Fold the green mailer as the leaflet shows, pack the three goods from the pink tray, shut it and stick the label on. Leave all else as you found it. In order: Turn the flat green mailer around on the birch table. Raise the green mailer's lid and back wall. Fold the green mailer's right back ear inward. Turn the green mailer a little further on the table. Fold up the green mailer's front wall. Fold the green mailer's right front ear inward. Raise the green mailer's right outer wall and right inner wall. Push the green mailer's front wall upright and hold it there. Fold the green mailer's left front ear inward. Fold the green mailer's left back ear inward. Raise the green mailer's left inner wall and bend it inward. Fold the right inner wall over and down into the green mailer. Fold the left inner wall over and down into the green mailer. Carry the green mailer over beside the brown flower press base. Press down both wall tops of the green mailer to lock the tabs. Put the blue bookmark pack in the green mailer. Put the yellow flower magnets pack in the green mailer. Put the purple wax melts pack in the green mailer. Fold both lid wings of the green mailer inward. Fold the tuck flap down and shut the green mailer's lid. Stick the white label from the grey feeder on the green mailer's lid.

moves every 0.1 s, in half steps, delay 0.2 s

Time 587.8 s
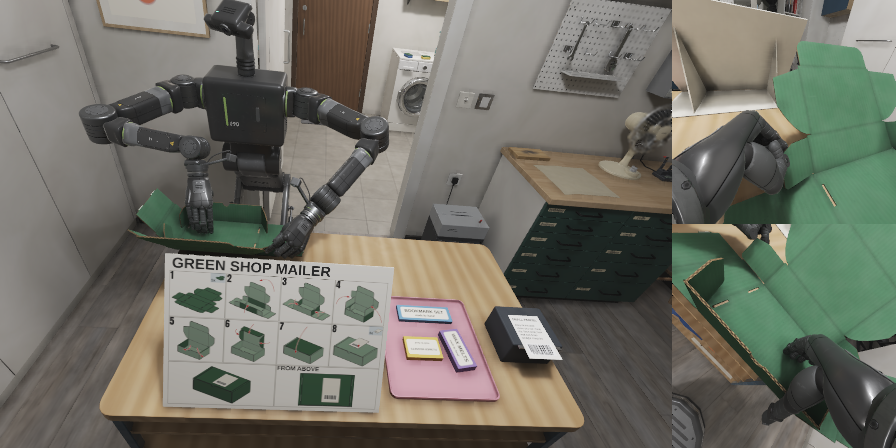C537 R415668466496599515527515405093t514492624i521600625m504600625r488601621l472600605e332612499 L467660431431571486501521598000t521456581i517451625m506456574r490460567l478462559e540595517

Rt501502500 L429492505494502482500e408418456
L447494499497502485500i500501500e432448471
L476480500e471468494
Rm501490502 L501470504498500497500e504480512
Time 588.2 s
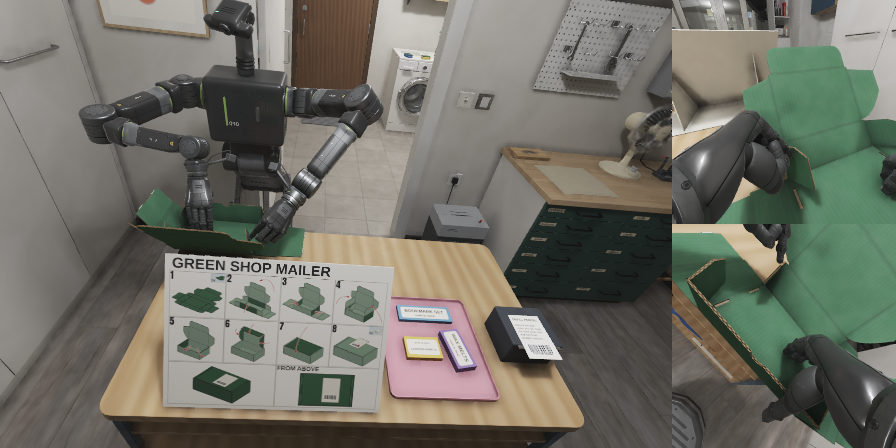C537 R414668466496599515527515405090t515495625i521600625m504599625r488601621l472600605e332611499 L453656433439578483506525597000t521456581i517453624m506456574r490460567l478462559e524577509

Rt499500500m501491502 L512464506499500498500i500499500
L511470505
Rt499499500
Rm501491502 L500496503i500501500
